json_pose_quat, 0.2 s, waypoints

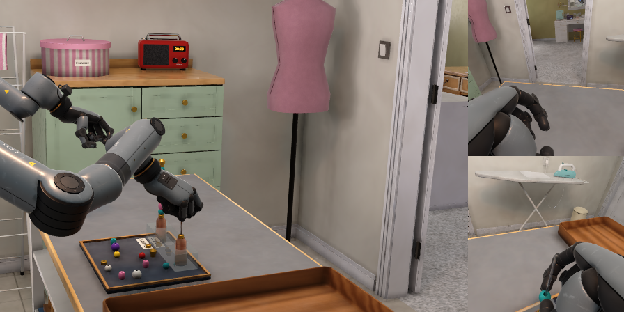R 626 -92 129, 27 35 -90, 70 -71 -7, 2, tips 17 32 108, 25 57 109, 6 44 66, -13 41 59. L 530 293 214, 26 -42 -87, -86 -51 -1, 10, tips 17 -28 107, 26 -64 109, 6 -44 75, -13 -40 66. Base. Camera 78 -1494 640, 42 88 -23, 90 -43 4
{"right": {"position": [0.626, -0.092, 0.129], "rotation": [0.116, -0.904, -0.363, -0.195], "gripper": 0.002, "thumb": [0.017, 0.032, 0.108], "index": [0.025, 0.057, 0.109], "middle": [0.006, 0.044, 0.066], "ring": [-0.013, 0.041, 0.059]}, "left": {"position": [0.530, 0.293, 0.214], "rotation": [0.123, 0.839, -0.479, 0.227], "gripper": 0.010, "thumb": [0.017, -0.028, 0.107], "index": [0.026, -0.064, 0.109], "middle": [0.006, -0.044, 0.075], "ring": [-0.013, -0.040, 0.066]}, "base": [0.000, 0.000, 0.000]}

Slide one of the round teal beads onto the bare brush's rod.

{"right": {"position": [0.625, -0.093, 0.098], "rotation": [0.115, -0.904, -0.363, -0.197], "gripper": 0.000, "thumb": [0.018, 0.035, 0.106], "index": [0.025, 0.053, 0.107], "middle": [0.006, 0.044, 0.067], "ring": [-0.013, 0.042, 0.058]}, "left": {"position": [0.530, 0.294, 0.213], "rotation": [0.123, 0.839, -0.478, 0.227], "index": [0.025, -0.064, 0.109], "middle": [0.006, -0.044, 0.074]}}
